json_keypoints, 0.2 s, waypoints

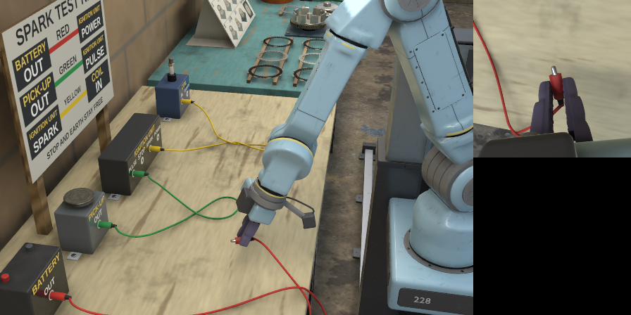R 219 -387 927, 14 -38 -91, -94 -35 0, 12. Base. Camera 1106 -218 1619, -85 -18 -50, -20 98 -1
{"arm": {"points": [201.7, -340.9, 1036.1, 233.3, -381.6, 926.6, 203.8, -392.5, 926.7]}, "base": [0.0, 0.0, 0.000]}

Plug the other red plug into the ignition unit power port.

{"arm": {"points": [154.6, -364.3, 1049.8, 179.2, -407.9, 940.3, 160.2, -414.2, 940.4]}, "base": [-0.2, 0.0, 0.000]}
